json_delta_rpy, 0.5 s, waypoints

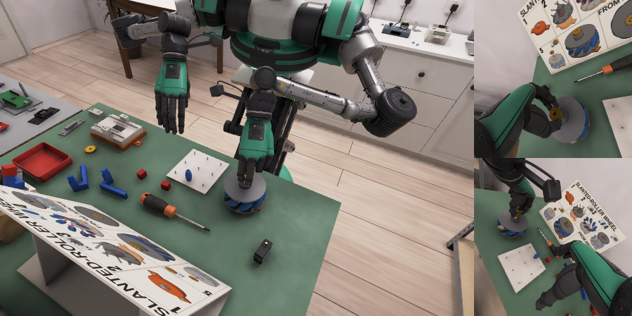R 453 -102 987, 0 0 -100, 91 42 0, 96, tips 15 -12 123, 21 106 124, 4 106 125, -13 107 122, -28 104 102. L 512 117 928, 0 0 -100, -95 -32 0, 23, tips 15 -28 124, 24 -65 125, 6 -66 125, -10 -43 56, -22 -42 51. Base. Camera 935 265 1408, -66 -28 -69, -42 91 4

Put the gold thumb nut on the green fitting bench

{"right": {"position": {"x": -0.1, "y": 0.1, "z": 0.2}}, "left": {"position": {"x": -4.7, "y": 49.0, "z": 10.2}, "rotation": {"roll": 0.2, "pitch": 0.1, "yaw": -15.8}, "grip": 0.07, "thumb": {"thumb_x": 1.2, "thumb_y": -20.1, "thumb_z": -6.0}, "index": {"index_x": -1.9, "index_y": 8.1, "index_z": -2.0}, "middle": {"middle_x": 0.0, "middle_y": 10.1, "middle_z": -3.0}, "ring": {"ring_x": 0.2, "ring_y": 0.1, "ring_z": 0.0}, "little": {"little_x": 0.8, "little_y": 0.9, "little_z": 0.9}}}
